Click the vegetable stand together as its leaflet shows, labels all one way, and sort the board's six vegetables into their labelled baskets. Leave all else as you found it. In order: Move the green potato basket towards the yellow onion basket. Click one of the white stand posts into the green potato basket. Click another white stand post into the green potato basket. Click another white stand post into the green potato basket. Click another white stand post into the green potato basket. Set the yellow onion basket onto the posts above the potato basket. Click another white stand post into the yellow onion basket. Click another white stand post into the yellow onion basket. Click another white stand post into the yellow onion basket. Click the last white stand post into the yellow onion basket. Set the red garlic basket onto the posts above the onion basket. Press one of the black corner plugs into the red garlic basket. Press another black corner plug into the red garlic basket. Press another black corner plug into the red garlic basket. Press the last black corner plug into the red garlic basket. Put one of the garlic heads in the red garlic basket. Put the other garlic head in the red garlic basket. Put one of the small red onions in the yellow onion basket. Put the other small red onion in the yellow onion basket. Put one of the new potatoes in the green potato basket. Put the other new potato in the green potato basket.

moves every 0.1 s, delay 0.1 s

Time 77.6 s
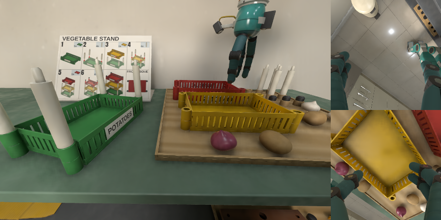C524 R546512332500600500564500576084t500449645i512550647m488550646e613441297 L381483158500600500575500567126t500575645i512426647m488426647e430441102 E458524

hold
hold
hold
hold
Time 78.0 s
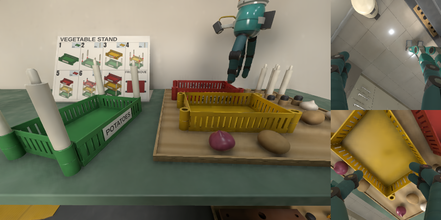C524 R546512332500600500564500577084t500449645i512550647m488550646e612441298 L381483157500600500574500567126t500575645i512426647m488426647e429442102 E458524

hold
hold
hold
hold
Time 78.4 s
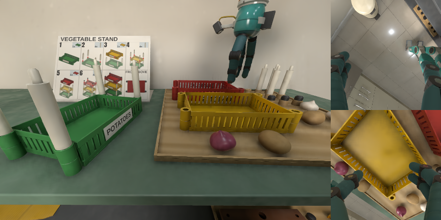C524 R546512332500600500564500577084t500449645i512550647m488550646e612441298 L381483157500600500575500567126t500575645i512426647m488426647e429442102 E458524

hold
R500500500500498500500t500492500i500508500m500508500
R500500500500496500500t500486500i500516500m500516500
R499500499500495500500t500477500i500519501m500523500
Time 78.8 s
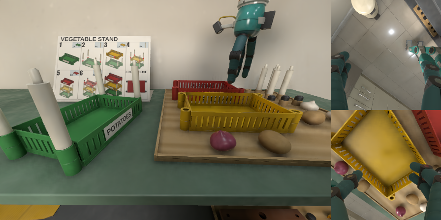C524 R546512332500600500562500578098t500442646i512557647m488557647e613441298 L381483157500600500575500567126t500575645i512426647m488426647e429442102 E458524

R499499499500493500500t500474495i500523495m500526495
R499499499500492500500t500475490i500527488m500526488
R499500499500492500500t500475483i500530483m500528484
R499500499500492500500t500479484i500524485m500522486
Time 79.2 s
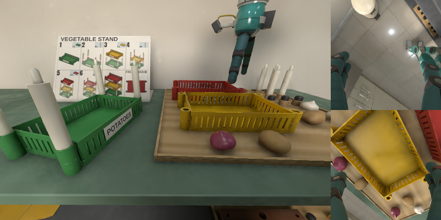C524 R546512331500600500553500585126t500411637i512588638m488589638e612441298 L381483157500600500575500567126t500575645i512426647m488426647e429442102 E458524

R499499499500492500500t500485488
R499499499500492500500t500494494
R499500499500491500500
R499500499500491500500
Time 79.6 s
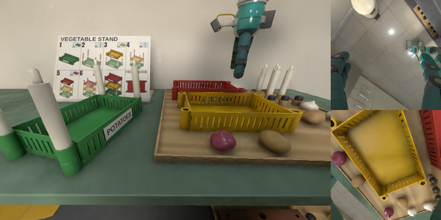C524 R545511331500600500542500591126t500398626i512600630m488602629e612441298 L381483157500600500575500567126t500575645i512426647m488426647e429442102 E458524

R499499499500491500500
R499499499500491500500
R499500498500491500500
R499500498500492500500
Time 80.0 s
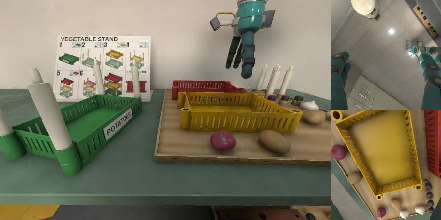C524 R545511330500600500529500596126t500398626i512600630m488602629e612441298 L381483157500600500575500567126t500575645i512426647m488426647e429442102 E458524

R499499499500492500500
R499499500499491500500
R499500499499492500500
R500500499500493500500
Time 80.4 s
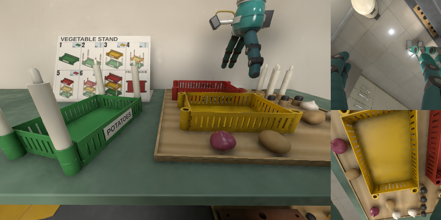C524 R545511330500600500517500599126t500398626i512600630m488602629e612441298 L381483157500600500575500567126t500575645i512426647m488426647e429442102 E458524

R500500499500493500500
R499499499500494500500
R499500499500495500500
R499500500500496500500
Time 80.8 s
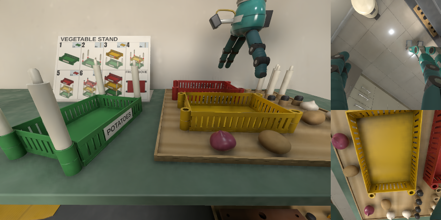C524 R544511329500600500507500600126t500398626i512600630m488602629e612441298 L381483157500600500575500567126t500575645i512426647m488426647e429442102 E458524

R500500500500497500500
hold
hold
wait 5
R500513501
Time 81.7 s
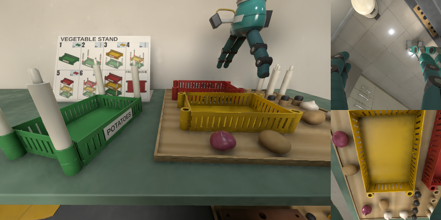C524 R544511329500600500505500600126t500398626i512600630m488602629e612441298 L381483157500600500575500567126t500575645i512426647m488426647e429442102 E458524

R500527503500499499500
R500532504
R500530504
R500528503
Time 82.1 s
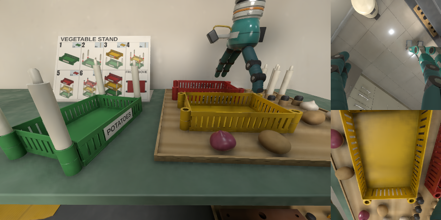C524 R544523331501600500504500600126t500398626i512600630m488602629e610443301 L381483157500600500575500567126t500575645i512426647m488426647e429441102 E458524

R500525501
R500523500
R500520500
R500512500
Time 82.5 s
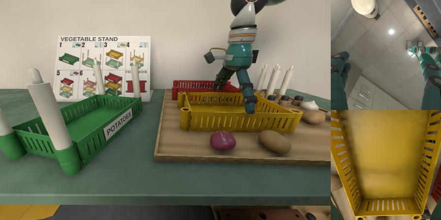C524 R544534331501600500504500600126t500398626i512600630m488602629e608445305 L381483157500600500575500567126t500575645i512426647m488426647e429442102 E458524

R500504500
hold
hold
Rt500504504i500495503m500495503
Rt500512510i500487508m500487508
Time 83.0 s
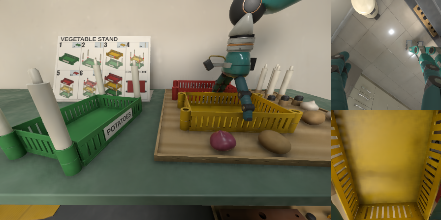C524 R544535331500600500504500600126t500399626i512599631m488601630e607445305 L381483157500600500575500567126t500575645i512426647m488426647e429442102 E458524

Rt500512510i500487508
Rt500512510i500502499m500488508
Rt500504502i500498501m500500501
Rt500513507i500489506m500492505
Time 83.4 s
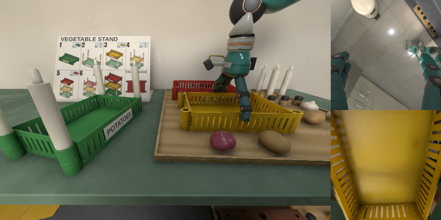C524 R544534331500600500504500600126t500405632i512596633m488594634e607445305 L381483157500600500575500567126t500575645i512426647m488426647e429442102 E458524

Rt500522510i500478511m500482509
Rt500525512i500478511m500479511
Rt500525512i500478511m500480510
hold
R499499500
R495486500500502500500
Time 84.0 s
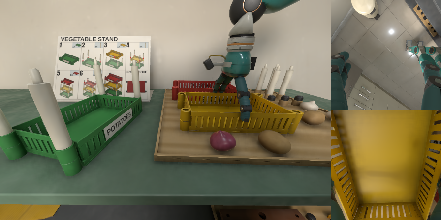C524 R544534331500600500504500600126t500407633i512593634m488593634e607445305 L381483157500600500575500567126t500575645i512426647m488426647e429442102 E458524

R489469499500506500500
R477456497500513500500
R466449496500519500500
R460447496500522500500
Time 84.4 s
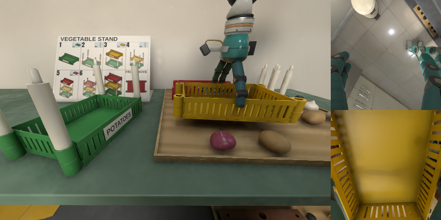C524 R535517330500600500522500598126t500407633i512593634m488593635e605444307 L381483157500600500574500567126t500575645i512426647m488426647e429442102 E458524

R459447495500523500500
R459449495500523500500e467495521
R458452495500524500500
R455459494500524500500
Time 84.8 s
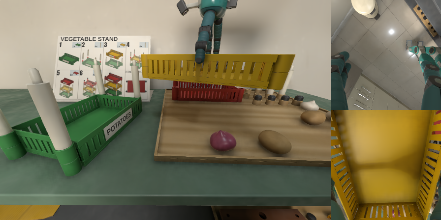C524 R517495327500600500555500584126t500407633i512593634m488593635e591443316 L381483157500600500575500567126t500575645i512426647m488426647e429442102 E458524

R454470494500525500500
R452481495501525500500
R451489494501525501500
R451495493500525501500
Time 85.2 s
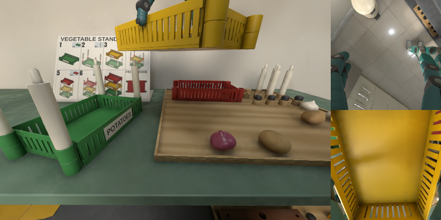C524 R499486325501600500579500561126t500407633i512593634m488593635e570441323 L381483157500600500575500567126t500575645i512426647m488426647e429441102 E458524

R451498494500525501500t500524511i500477511e454494505
R451500494500525501500
R451499494501525501500
R451499494501525501500
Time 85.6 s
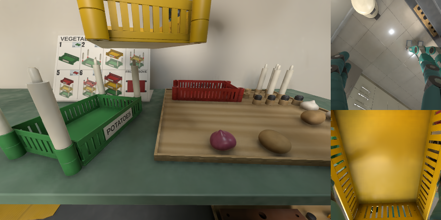C524 R475485322500600499598500522126t500407632i512592634m488593635e549439325 L381483157500600500575500567126t500575645i512426647m488426647e429441102 E458524

R452499493500524501500
R452499493500524501500
R454500494501524500500
R465505496501518500500
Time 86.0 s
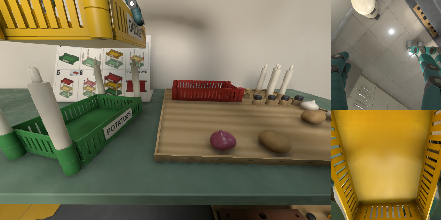C524 R454485319500600499599500485126t500407632i512592634m488593635e528438320 L381483157500600500575500567126t500575645i512426647m488426647e429441102 E458524

R478510497501511501500
R491508499500505501500
R498502500
hold
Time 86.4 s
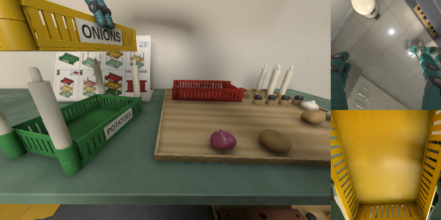C524 R448488318500600499597500474126t500407632i512592634m488593635e523440319 L381483158500600500575500567126t500575645i512426647m488426647e429441102 E458524

hold
E502498
E514481
E535453
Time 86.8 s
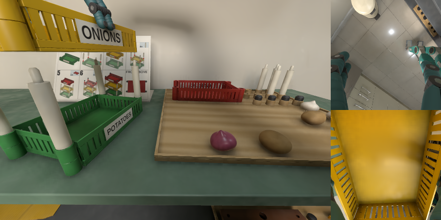C523 R449488318500600499596500473126t500407632i512592634m488593635e524440318 L380483159500600500575500566126t500575645i512426647m488426647e427442103 E459523

E555426
E564415
E556426
E535453
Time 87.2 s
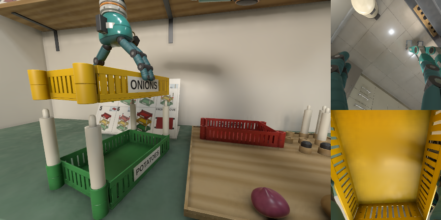C505 R474498328500600499587500451126t500407632i512592634m488593635e547450310 L369493190500600500589500545126t500575645i512426647m488426647e401451124 E473504

hold
hold
hold
hold
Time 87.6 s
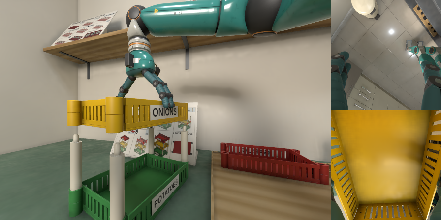C500 R481500330500600500584500446126t500407632i512592634m488593635e552452308 L367495198500600500592500540126t500575645i512426647m488426647e396454131 E476500

hold
Rt500523511i500476511
R501501500
R502507500
R503512500
R502512500499499500500
